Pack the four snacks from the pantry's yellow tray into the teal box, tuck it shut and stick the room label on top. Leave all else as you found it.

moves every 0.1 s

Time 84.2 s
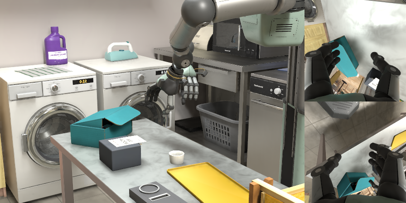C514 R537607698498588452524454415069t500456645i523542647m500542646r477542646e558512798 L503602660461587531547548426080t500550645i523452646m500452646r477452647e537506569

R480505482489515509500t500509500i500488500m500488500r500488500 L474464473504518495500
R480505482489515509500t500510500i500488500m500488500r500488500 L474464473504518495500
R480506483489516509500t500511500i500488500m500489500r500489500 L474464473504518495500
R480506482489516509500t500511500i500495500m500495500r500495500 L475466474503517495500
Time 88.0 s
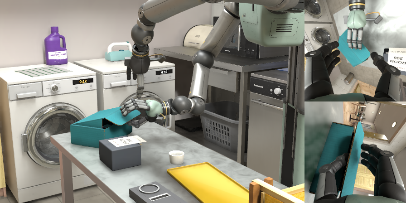C514 R475614657404512474496404472026t500477645i523521646m500521647r477521647e560571740 L486578642488585550519552417080t500550645i523452646m500452646r477452647e545489556

Rt500504500i500495500m500495500r500495500
Rt500504500i500495500m500495500r500495500
Rt500504500m500495500r500495500
Rt500504500i500495500m500495500r500495500
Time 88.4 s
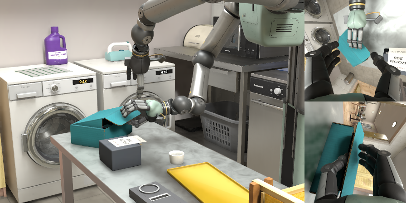C514 R475614657404512474496404472016t500481645i523516646m500515647r477515647e560571740 L486578642488585550519552417080t500550645i523452646m500452646r477452647e545489556

Rt500504500i500495500m500495500r500495500
Rt500504500i500495500m500495500r500495500
Rt500504500i500495500m500495500r500495500
Rt500504500i500495500m500495500r500495500
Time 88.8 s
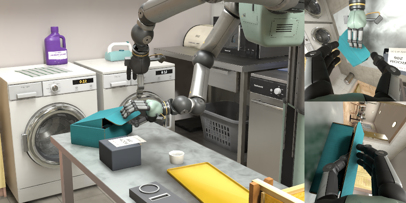C514 R475614657404512474496404472007t500486645i523511647m500510647r477510647e560571740 L486578642488585550519552417080t500550645i523452646m500452646r477452647e545489556

Rt500504500i500495500m500495500r500495500
R503499501500499500500t500504500i500495500m500495500r500495500
R505499502500498500500t500501500i500499500m500499500r500499500
R509499503500496500500t500506497i500498499m500497498r500497498
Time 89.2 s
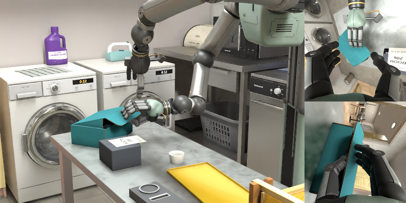C514 R476614657405512472496404472004t500487645i523507647m500508648r477508648e560571741 L486578642488585551519552417080t500550645i523452646m500452646r477452647e545489556

R514499505500495501500t500511495i500496498m500494497r500494497
R519499507501493501500t500515493i500494497m500492496r500492496
R523499508501490501500t500513494i500494497
R526498509500489502500t500514494i500493497m500492497r500492497e499490529
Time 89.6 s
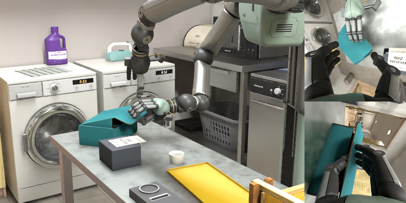C514 R484613660409511460501404471000t500489644i523507646m500507646r477506646e561569750 L486578642488585551519552417080t500550645i523452646m500452646r477452647e545489556

R529497510500488501500t500513494i500492497e499487530
R528493510500487499500m500492497e499483534
R529489511499486497500e498478538
R529487510499486495500
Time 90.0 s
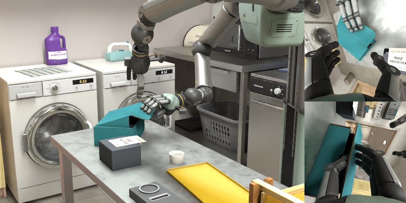C514 R497610664419513443504404473000t500489644i523508647m500506647r477505646e561562765 L486578642488586550519552417080t500550645i523452646m500452646r477452647e545489556

R528487510500486495500
R527487509500486495500
R527488509500486496500i500491496r500495498
R526489507501487496500
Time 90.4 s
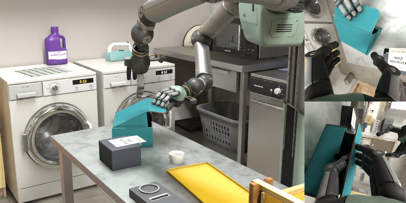C514 R509605668433518428502404473000t500489644i523508647m500506647r477505646e561551780 L486578642488586550519552417080t500550645i523452646m500452646r477452647e545489556

R523489507501488496500
R521490505501489496500e498476517
R518491504501490497500
R514493502501492498500
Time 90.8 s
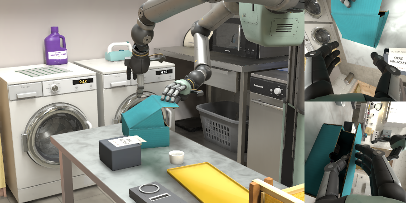C514 R518602670446523419501404473000t500489644i523508647m500506647r477505646e562541788 L486578642488586550519552416080t500550645i523452646m500452646r477452647e545489556

R510495502501495499500
R506497501501497499500
R504498500500498500500
Rr500497499
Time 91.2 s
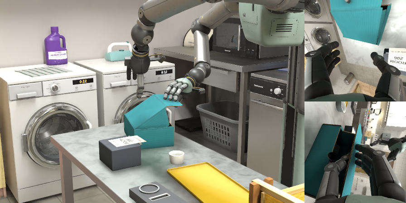C514 R520601670450523417501404473000t500489644i523508647m500506647r477505646e562538790 L486578642488586550519552416080t500550645i523452646m500452646r477452647e545489556

R502499500501499500500
hold
R501499500
L500501501
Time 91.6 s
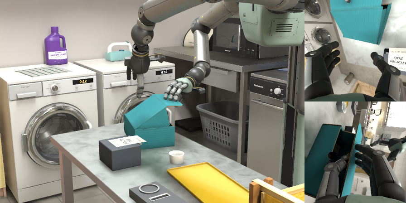C514 R520601670450524417501404472000t500489644i523508647m500506647r477505646e562538790 L486578642488586550519552416080t500550645i523452646m500452646r477452647e545489556

R500497500 L495511507500502499500
R499495499501500498500 L488524515500503498500
R497492499502500495500 L482534521500504497500
R495489499502500493500 L479541525500504497500
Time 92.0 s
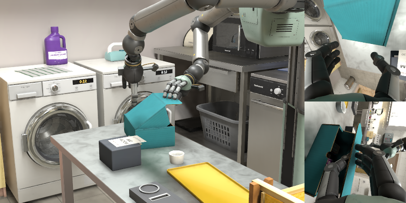C514 R519598670451528417496404471000t500489644i523508647m500506647r477505646e562536791 L479589649494586551516551416080t500550645i523452646m500452646r477452647e539495565

R494486498502499492500 L479542526500504498500e477525548
R493485498503499492500 L481543525500504498500
R494486497503500492500 L488537518500503499500
R495488497503500492500 L497535512
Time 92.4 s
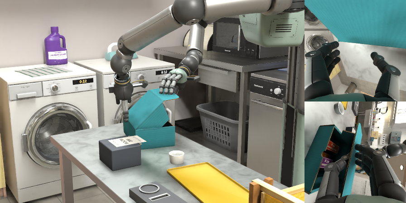C514 R516593670456536418483407468000t500489644i523508647m500506647r477505646e560530793 L472607659500586551513551415080t500550645i523452646m500452646r477452647e531507585

R496491497502500494500 L504528506500500500500
R498494498501499497500 L508519504
R499496499 L506509502
R501498499501500500500 L504503500
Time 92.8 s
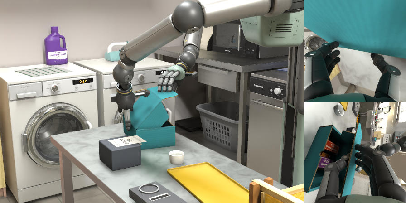C514 R514591669458539418479408467000t500489644i523508647m500506647r477505646e559526794 L474615661500586551514551415080t500550645i523452646m500452646r477452647e531513589

R501499499i500490496
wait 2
Li500501500
R501499498 L501498498i500501501
hold
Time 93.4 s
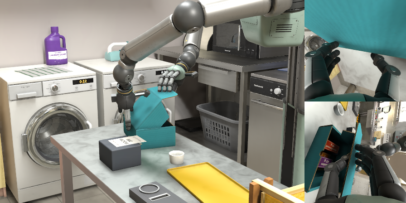C514 R514591669458539418479408466000t500489644i523508647m500506647r477505646e559527794 L474615661500586551514551415080t500550645i523452647m500452646r477452647e531513588

R501499498
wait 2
R501500499500500500500t500510496i500492497m500494498r500498499
Rt500503499i500497499m500498499r500499500 Li500500499
Rt500499500i500501500m500501500r500501500
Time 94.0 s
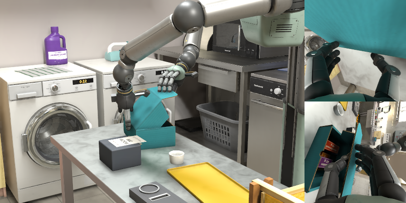C514 R514591669458539418479408467000t500489645i523508647m500507647r477505646e558527794 L474615661500586551514551415080t500550645i523452647m500452646r477452647e531513588

hold
Rt500499500i500501500m500501500r500501500
Ri500501500m500501500r500501500
Rt500497500i500503500m500503500r500503500
Rt500493500i500509500m500508500r500509500
Rt500489500i500511500m500512500r500513500
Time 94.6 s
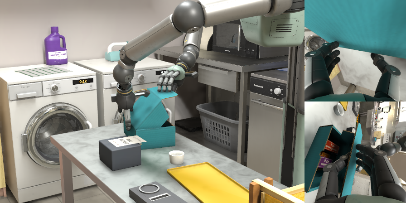C514 R514591669458539418479408467008t500485645i523512647m500510647r477509647e558527794 L474615661500586551514551415080t500550645i523452646m500452646r477452647e531513588

R501499499t500488500i500512500m500513500r500515500
Rt500487500i500512500m500513500r500514500
Rt500487500i500512500m500513500r500513500
Rt500487500i500512500m500512500r500512500
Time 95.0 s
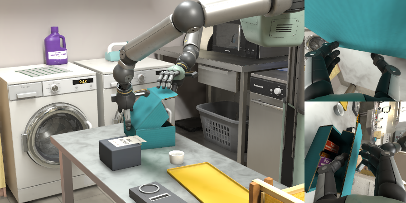C514 R514591669458539418479408466037t500471645i523526647m500525647r477525647e558527794 L474615661500586551514551415080t500550645i523452646m500452646r477452647e531513588

Rt500487500i500512500m500512500r500512500
Rt500487500i500512500m500512500r500512500
Rt500487500i500512500m500512500r500512500
Rt500488500i500512500m500512500r500512500
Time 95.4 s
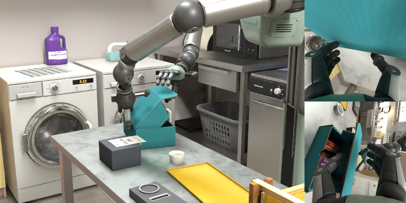C514 R514591669458539418479408466065t500457645i523540647m500539647r477539647e558527794 L474615661500586551514551415080t500550645i523452646m500452646r477452647e531513588

hold
Rt500496500
Rt500499500
hold
R504499500
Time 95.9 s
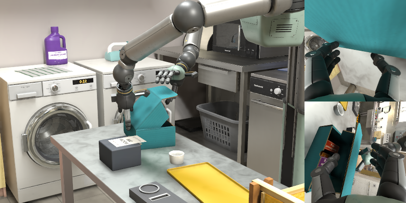C514 R514591669458539418479408466080t500450645i523548647m500547647r477547647e558527794 L474615661500586551514551415080t500550645i523452646m500452646r477452647e531513588

R508498502e501497501
R518496507e508495507 L502499499
R527495511501499500500e514493511
R529495511505495500500
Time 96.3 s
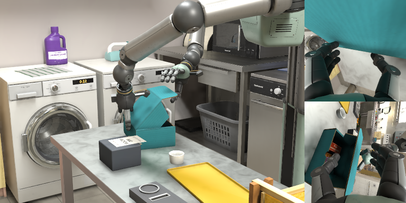C514 R521590672458540418479408466080t500450645i523548647m500547647r477547647e562525797 L474615661500586551514551415080t500550645i523452646m500452646r477452647e531513588

R523495507510490500500
R513497501514487500500
R505498496516485500500
R502499494517484500500
